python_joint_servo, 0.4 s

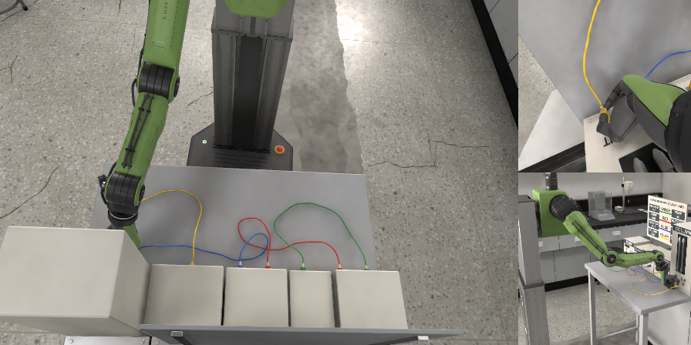R joints 33 8 57 -60 -128, 672 -306 45, 68 -58 -45, -8 55 -83, 2, tips 18 34 107, 18 57 108, 6 45 62, -10 44 55. Torso joints 808. Base. Camera 898 11 1008, -47 4 -88, -7 99 9
arm.servo_j([0.575, 0.137, 0.989, -1.048, -2.231])
arm.gripper.move(0.002)
arm.move_thumb(0.018, 0.034, 0.107)
arm.move_index(0.018, 0.057, 0.108)
arm.move_middle(0.006, 0.045, 0.062)
arm.move_ring(-0.010, 0.044, 0.055)
torso.move(0.808)
base.move(0.000, 0.000, 0.000)

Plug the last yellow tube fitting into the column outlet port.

arm.servo_j([0.661, 0.132, 0.868, -1.068, -2.211])
arm.gripper.move(0.000)
arm.move_thumb(0.019, 0.048, 0.099)
arm.move_index(0.021, 0.044, 0.100)
base.move(0.000, 0.000, 0.001)
